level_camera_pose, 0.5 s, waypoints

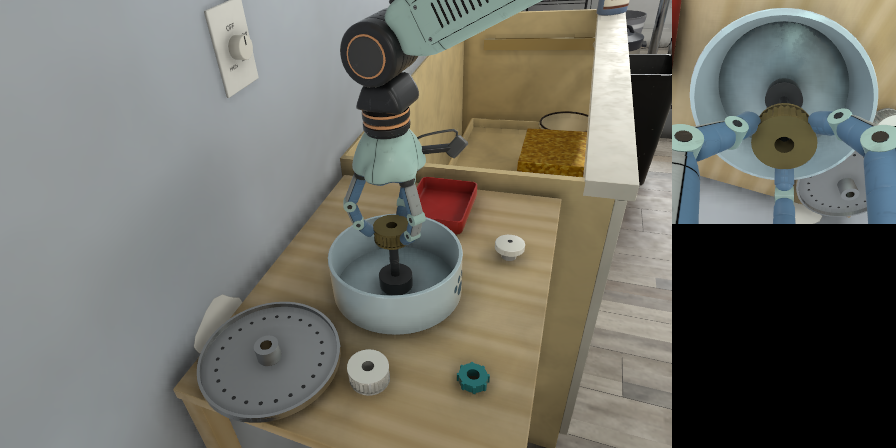R 30 410 571, -1 100 0, -51 -1 -86, 47, tips 0 -30 146, 27 16 146, -29 17 146. Base. Camera 1373, -7 57 82, 99 13 0
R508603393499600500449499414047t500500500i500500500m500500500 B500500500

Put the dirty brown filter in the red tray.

R516588408499600500451499413033t500516494i481489492m521487492
